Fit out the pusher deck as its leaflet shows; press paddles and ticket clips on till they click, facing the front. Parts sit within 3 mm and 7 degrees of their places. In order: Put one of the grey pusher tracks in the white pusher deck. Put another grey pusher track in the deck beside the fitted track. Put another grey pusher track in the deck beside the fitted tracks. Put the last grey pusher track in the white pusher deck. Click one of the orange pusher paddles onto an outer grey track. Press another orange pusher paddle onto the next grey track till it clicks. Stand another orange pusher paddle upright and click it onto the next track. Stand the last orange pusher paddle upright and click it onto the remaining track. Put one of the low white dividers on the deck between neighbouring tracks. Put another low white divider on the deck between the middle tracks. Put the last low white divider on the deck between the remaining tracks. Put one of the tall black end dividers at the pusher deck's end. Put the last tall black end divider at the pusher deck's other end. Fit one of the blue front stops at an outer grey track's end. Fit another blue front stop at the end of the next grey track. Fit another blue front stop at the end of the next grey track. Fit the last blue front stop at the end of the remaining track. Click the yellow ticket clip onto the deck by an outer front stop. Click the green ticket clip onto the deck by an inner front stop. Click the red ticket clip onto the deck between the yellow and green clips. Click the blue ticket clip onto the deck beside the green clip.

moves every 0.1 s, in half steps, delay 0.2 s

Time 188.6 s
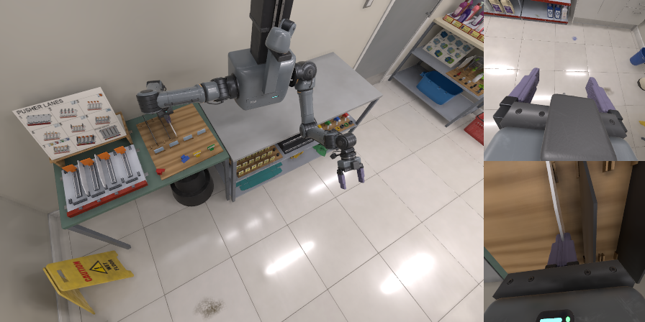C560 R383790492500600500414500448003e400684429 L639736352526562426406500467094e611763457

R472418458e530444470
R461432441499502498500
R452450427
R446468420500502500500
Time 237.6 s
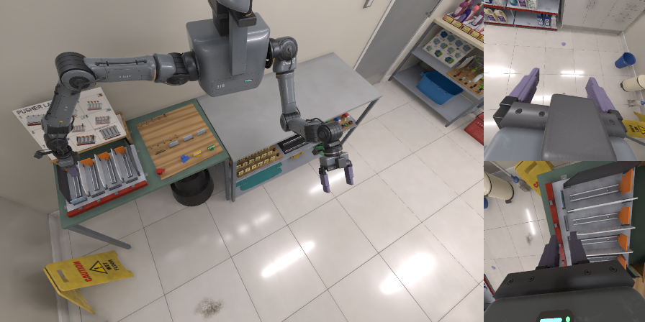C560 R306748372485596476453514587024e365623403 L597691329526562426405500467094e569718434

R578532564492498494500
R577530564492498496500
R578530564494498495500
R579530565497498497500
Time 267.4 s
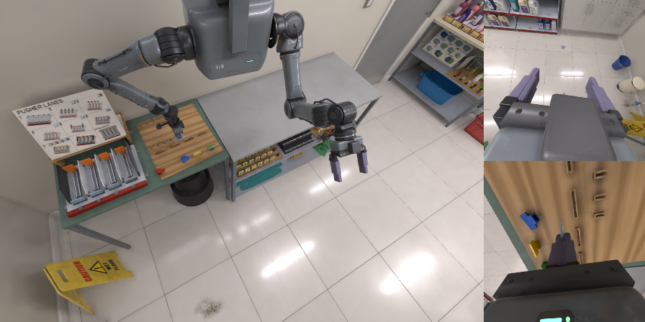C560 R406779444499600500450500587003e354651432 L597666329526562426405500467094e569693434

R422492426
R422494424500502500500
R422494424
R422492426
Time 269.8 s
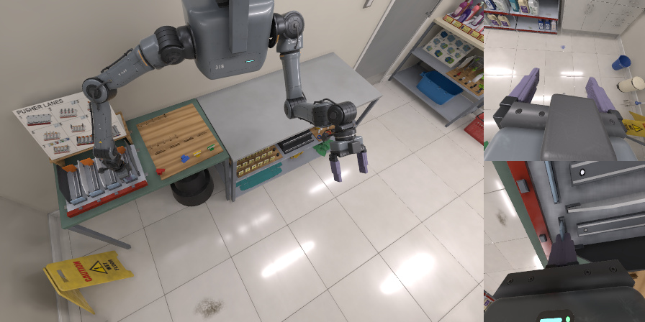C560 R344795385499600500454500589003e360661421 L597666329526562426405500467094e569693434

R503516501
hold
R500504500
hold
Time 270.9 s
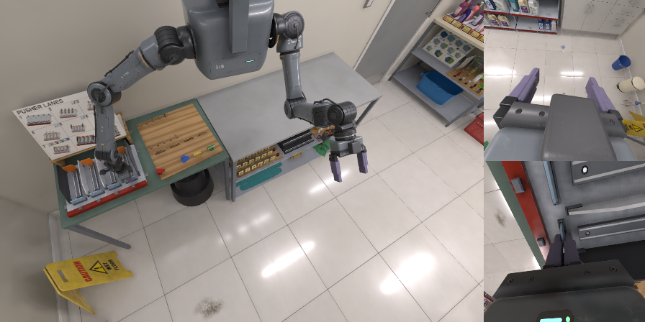C560 R344799385500600500454500589023e362665421 L597666329526562426405500467094e569693434

R500498500
hold
hold
hold
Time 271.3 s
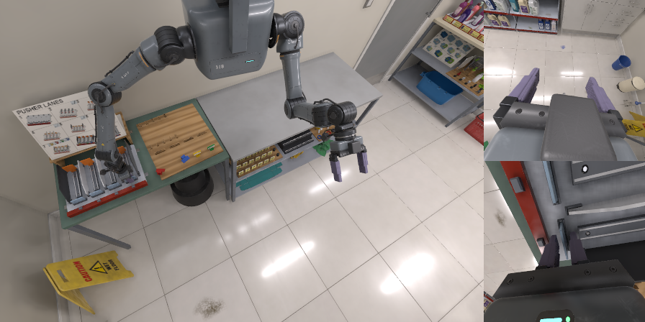C560 R344799385500600500454500589024e362665421 L597666329526562426405500467094e569693434

R498476501
R498452501
R501432502
R517426507
R545444524504500505500
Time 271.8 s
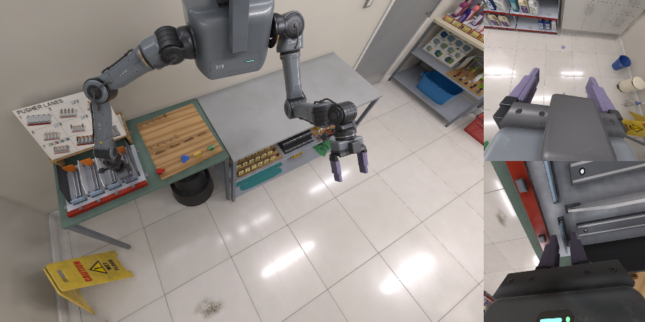C560 R344791385499600500454500589024e357654420 L597666329526562426405500467094e569693434

R573468540508498512500
R587488550510498518500
R585498551511498522500
R585502551511496522500
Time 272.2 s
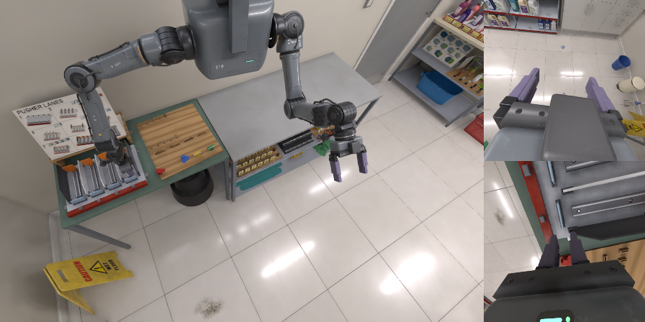C560 R356780391493600504453493588024e355641417 L597666329526562426405500467094e569693434

R586502549509494522500
R588502546506494519500
R588504546501494516500
R585504545497494516500
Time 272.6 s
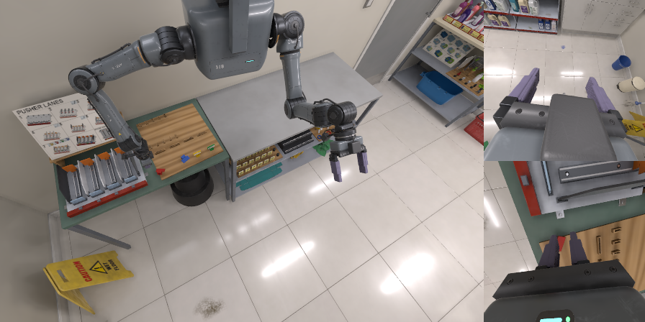C560 R375781402476596510453479586024e357652420 L597666329526562426405500467094e569693434

R588504546494494514500
R589502544489496512500
R588502542484496509500
R588504540479494507500
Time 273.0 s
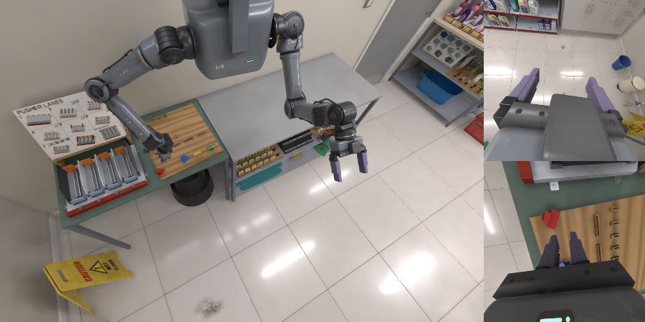C560 R395781413465593505452477584024e362668427 L597665329526562426405500467094e569693434

R588504540476496505500
R579502538478498505500
R571502532480498502500
R566502530482498502500
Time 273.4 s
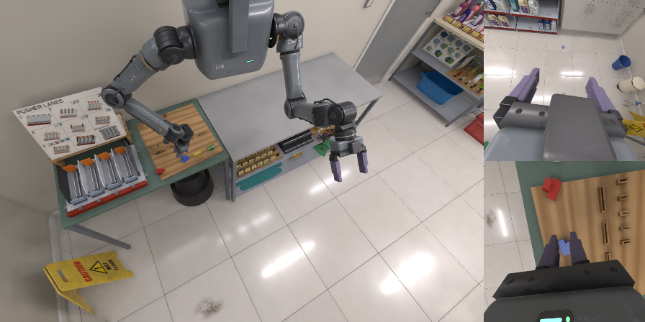C560 R415782422460591489450488586024e370679428 L597666329526562426405500467094e569693434

R566504532484498503500
R563514535490498501500
R542526520
R517528507
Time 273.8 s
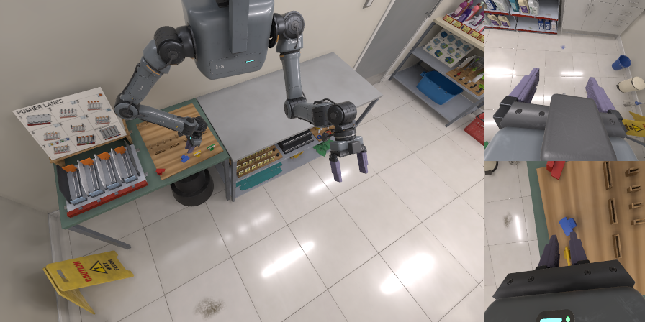C560 R430783429459588477449499586024e382689421 L597666329526562426405500467094e569693434

R503516503500500500500
R501504504
hold
hold
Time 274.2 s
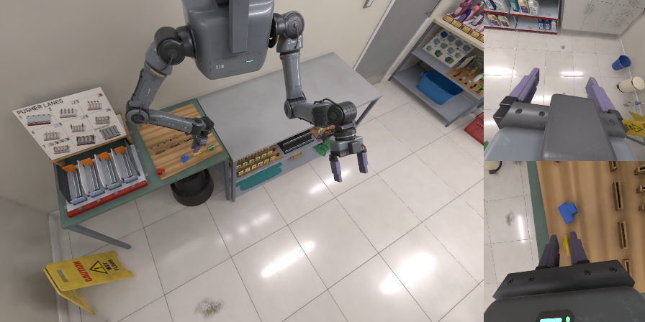C560 R434787431459588475448500586024e386691420 L597666329526562426405500467094e569693434

R500518500
R502534499
R504540499500502500500
R500538500
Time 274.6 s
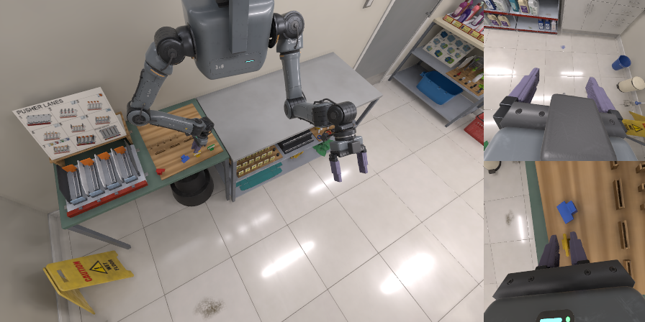C560 R434791431459588475448500586024e388693419 L597666329526562426405500467094e569693434

R498532501
R500522500
R500510500
hold
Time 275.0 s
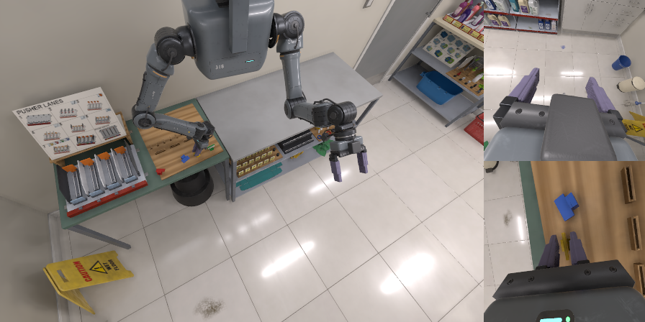C560 R434798431458588476449500586024e392695417 L597666329526562426405500467094e569693434

hold
R500500500500500500476
hold
hold
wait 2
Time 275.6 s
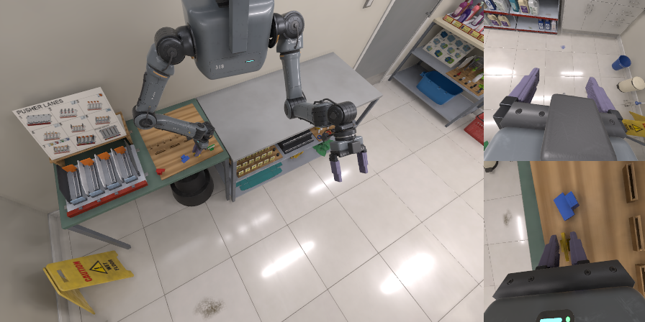C560 R434798431458588476449500586023e393695417 L597666329526562426405500467094e569693434

hold
hold
hold
R500476500
R495452497
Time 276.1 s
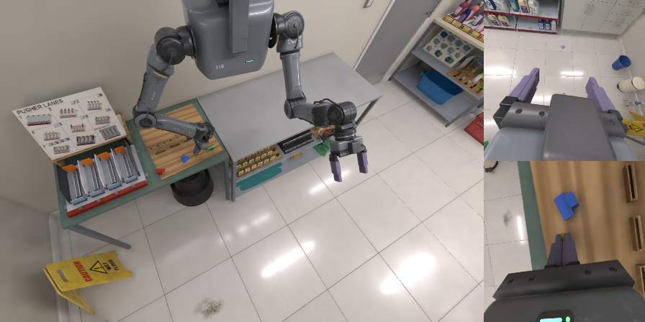C560 R434798431458588476449500586005e393695417 L597666329526562426405500467094e569693434

R470440484
R449438470
R433442458
R423450453
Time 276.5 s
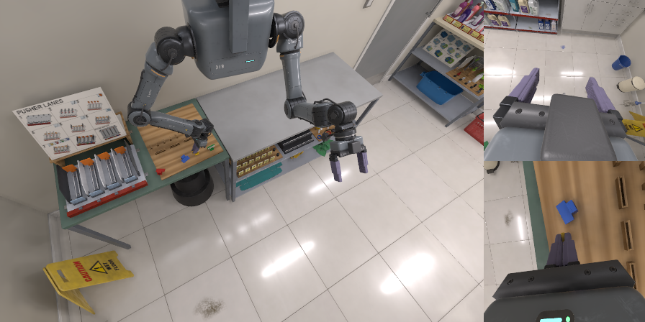C560 R430788428459588476449500586005e381688418 L597666329526562426405500467094e569693434

R417456448
R416460446
R415464449500502500500
R415466449e463410470
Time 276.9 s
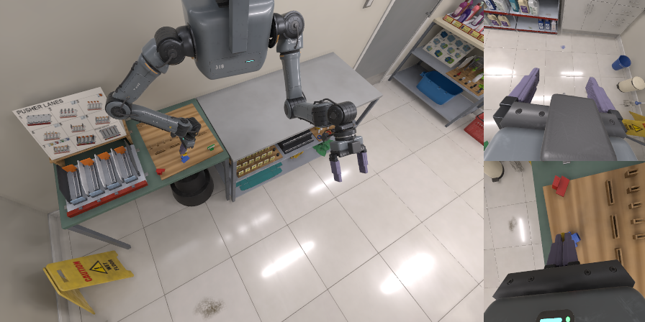C560 R413777418459588476449500586005e368670414 L597666329526562426405500467094e569693434

R415468449e468408477
R414468447
R413468450500502500500
R415466449
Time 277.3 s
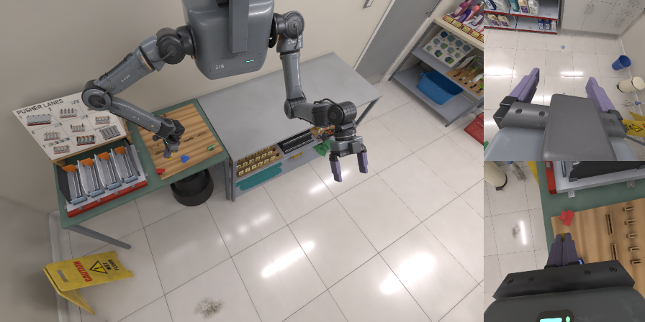C560 R394769406458588476450500587005e360650409 L597665329526562426405500467094e569692434

R414466447
R414468447
R414468447
R415466449500502500500
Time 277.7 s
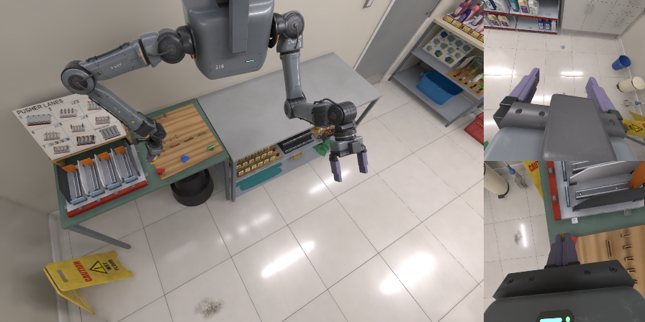C560 R374762395458588476451500587005e355633413 L597666329526562426405500467094e569693434

R415466449
R415468449
R414468447
R414466447
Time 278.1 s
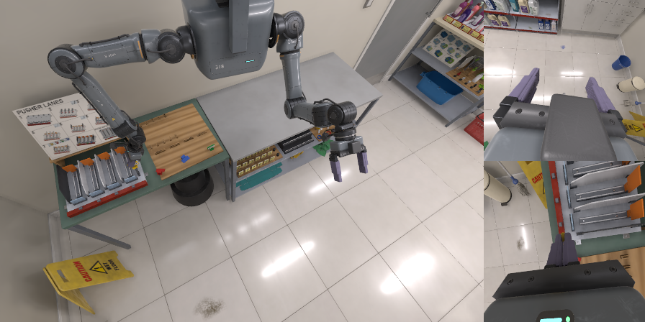C560 R355755383458588477452500587005e354622416 L597666329526562426405500467094e569693434

R415466449500502500500
R415468449
R417468448
R414466447
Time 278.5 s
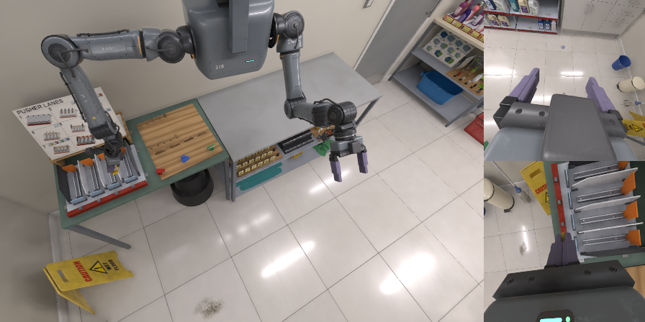C560 R336747371458588477452500588005e353616418 L597666329526562426405500467094e569693434

R414466447e498508501
R415466449500502500500e498514501
R415468449
R415468449
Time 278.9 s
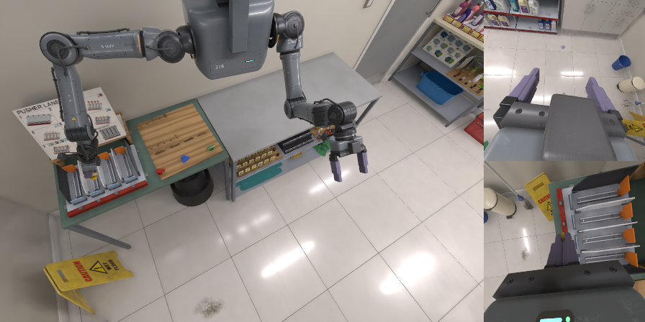C560 R317740359458588478452500588005e353617418 L597665329526562426405500467094e569692434

R416468446
R414468447
R419472450499502503500
R428480457
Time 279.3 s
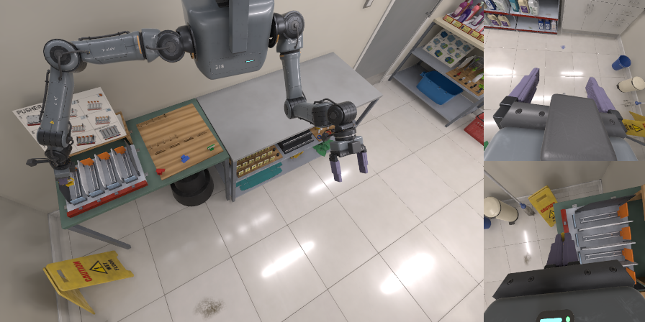C560 R297733348458588478453500588005e355625413 L597666329526562426405500467094e569692434

R451500471
R472518486
R487516493
hold
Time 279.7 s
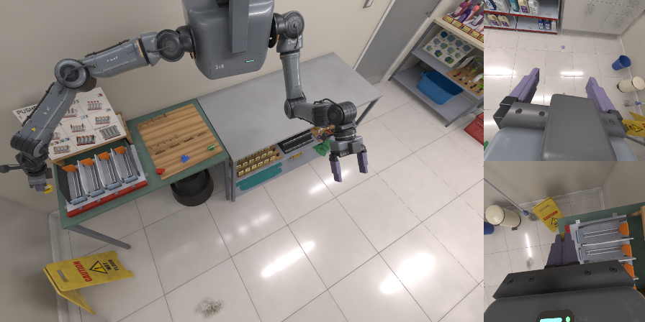C560 R284731340458588478454500589005e359638405 L597666329526562426405500467094e569692434

hold
hold
hold
R500506500 L500506500
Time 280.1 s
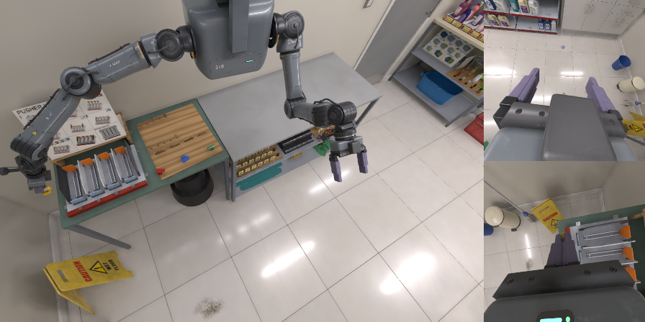C560 R283732339457588478454500589005e360639405 L597666329526562426405500467094e569692434

R500514500e500514500 L500514500e500514500
R502526499e498526501 L500524500e501526497
R500534500e498534501 L500534500e501536497
R500540500e500540500 L500540500e500540500
R500548500e503548497 L500550500e497544505
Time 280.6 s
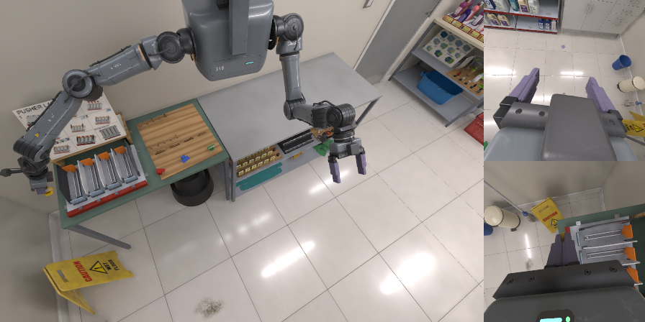C560 R283736339457588478454500589005e360645404 L597670329526562426405500467094e569698434

R500548500e505548494 L500548500e497544505
R500542500e501542497 L501542502e498540501
R500538500e500538500 L500536500e499538498
R500538500e500538500 L499538498e500538500
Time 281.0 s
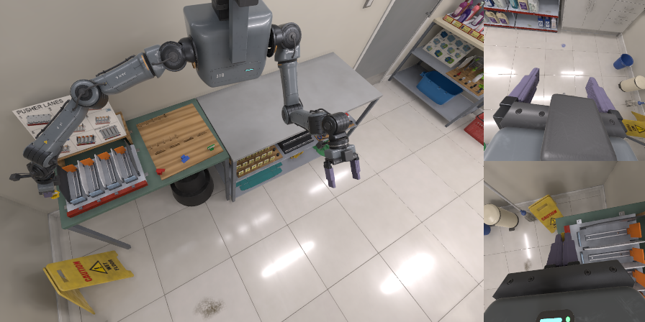C560 R283747339457588478454500589005e360655404 L597680329526562426405500467094e568707435

R500536500e500538500 L500538500e502538499
R500538500e500540500 L501540502e500540500
R498538501e500538500 L500538500e500540500
R500540500e500538500 L500538500e500540500
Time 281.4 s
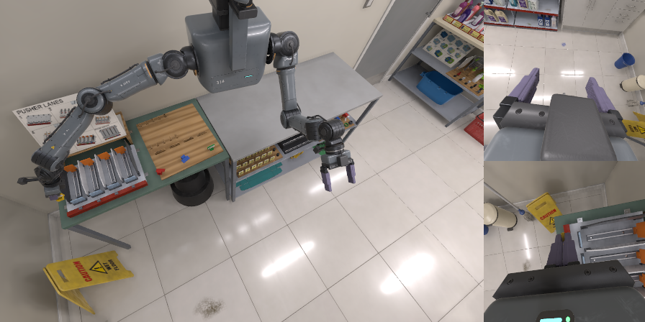C560 R283755339457588478454500589005e360664404 L597689329526562426405500467094e568716435

R500538500e500538500 L500536500e502538499
R500540500e500540500 L500540500e500538500
R500538500e500538500 L500538500e500538500
R500538500e500538500 L500538500e500538500
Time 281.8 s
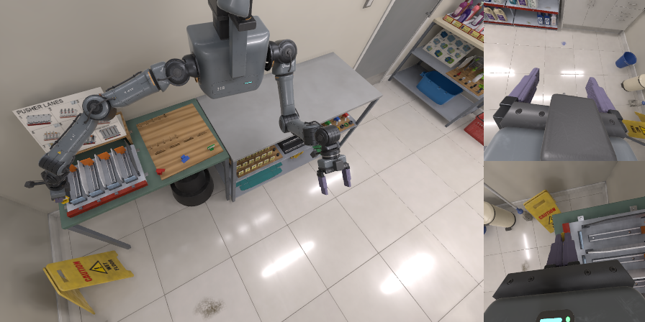C560 R283764339457588478454500589005e360673404 L597698329526562426405500467094e568725435

R500538500e500538500 L500538500e500538500
R500538500e500538500 L500538500e500538500
R500536500e500536500 L500536500e500538500
R500536500e500536500 L500536500e500538500
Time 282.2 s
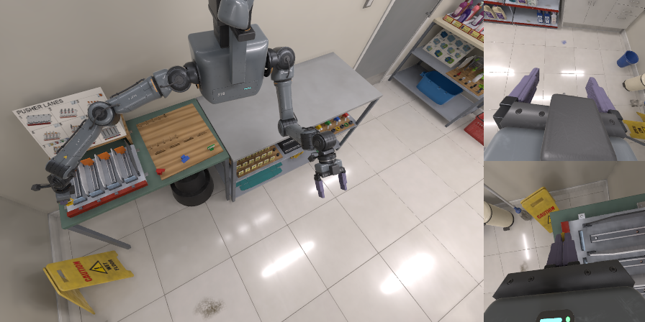C560 R283773339457588478454500589005e360681404 L597707329526562426405500467094e568733435

R500536500e498536501 L500536500e501538497
R500538500e498538501 L500540500e501540497
R500536500e499538503 L500538500e501540497
R500528500e495532506 L500530500e505536494
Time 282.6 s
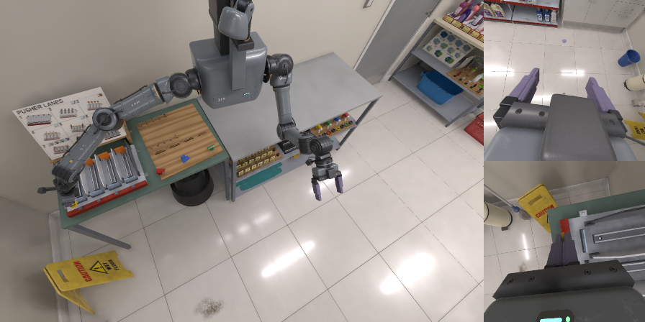C560 R283781339457588478454500589005e360689404 L597715329526562426405500467094e569742435

R498518501e497520503 L500518500e505524496
R500510500 L500508500
hold
hold
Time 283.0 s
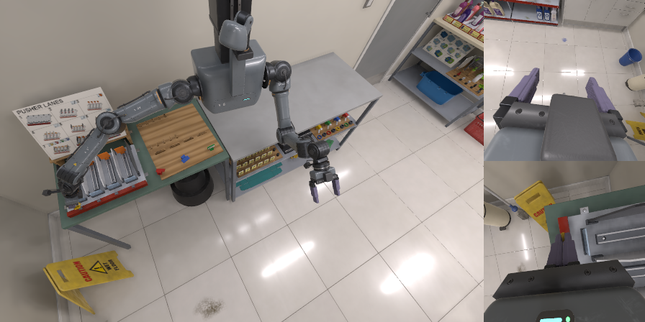C560 R283787339457588478454500589005e360694405 L597720329526562426405500467094e569748434

hold
hold
R502510499
R503520501499498498500
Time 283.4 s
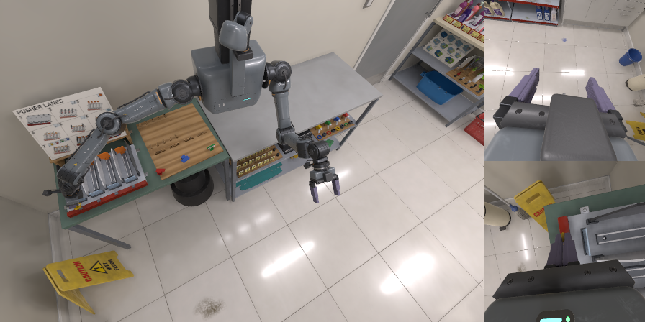C560 R283787339457588478454500589005e360694404 L597720329526562426405500467094e569748434

R503522501
R498518501500500500500
R499516498
R502516499
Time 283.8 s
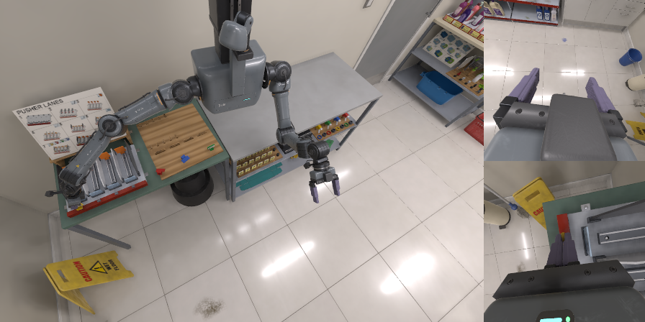C560 R283791340458588477453500588005e361698403 L597721329526562426405500467094e569748434

R503516501
R503520503
R506524505 L500502500
R508528504
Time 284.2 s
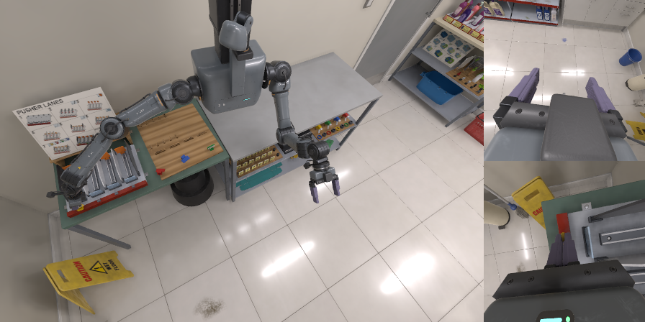C560 R283793339458588477453501588005e362699402 L597720329526562426405500467094e569747434

hold
R508528504
hold
hold
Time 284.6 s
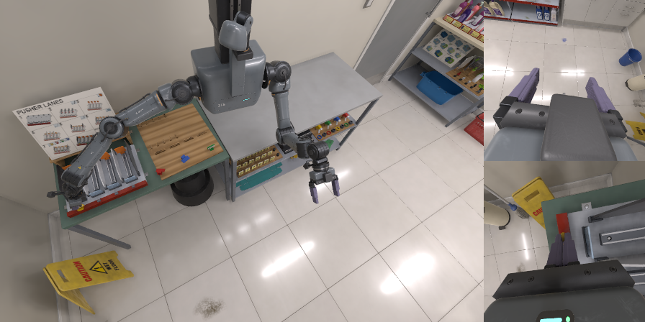C560 R283793339457588477453501589005e362699403 L597721329526562426405500467094e569748434

R505512503
R503500501
R500496500
hold
hold
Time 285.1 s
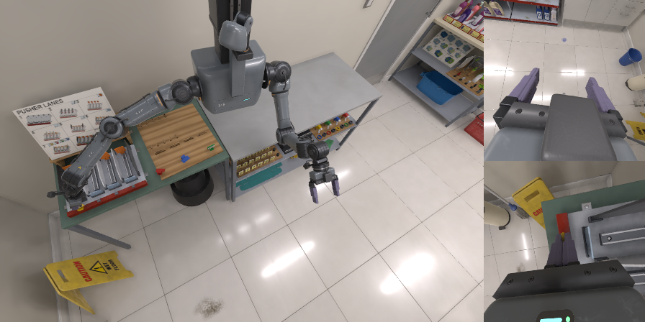C560 R283793339457587477453500588005e362699403 L597721329526562426405500467094e569748434

hold
R500496500502500499521
hold
hold
hold
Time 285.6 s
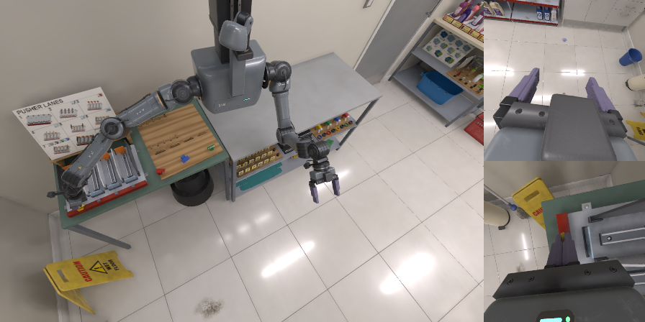C560 R283793339457587478453500588005e362699402 L597721329526562426405500467094e569748434

hold
hold
hold
hold
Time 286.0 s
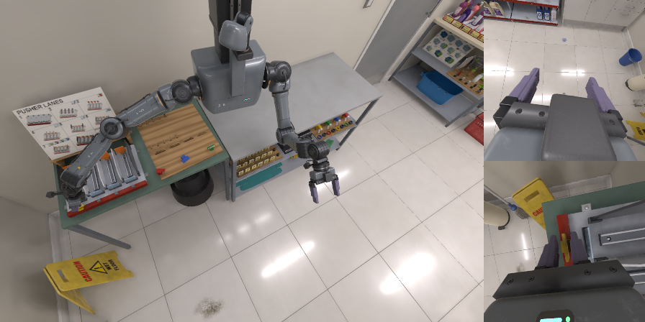C560 R283792339457588478453500588026e362699402 L597721329526562426405500467094e569748434

hold
R500498500 L500496500
R500490500e498490501 L500488500e500490500
R500476500e500476500 L500476500e500476500
R500464500e500464500 L500464500e500464500
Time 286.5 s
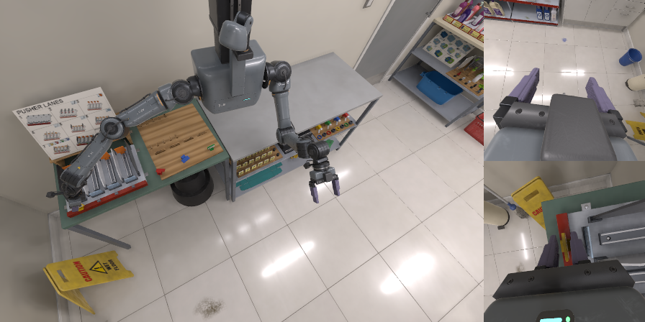C560 R284792339458588478453500588026e362698402 L597719329526562426405500467094e569747434

R500456500e497456503 L500456500e501458497
R500450500e495450506 L500450500e503456495
R500454500e497454503 L500456500e501458497
R500460500e500460500 L500460500e500460500
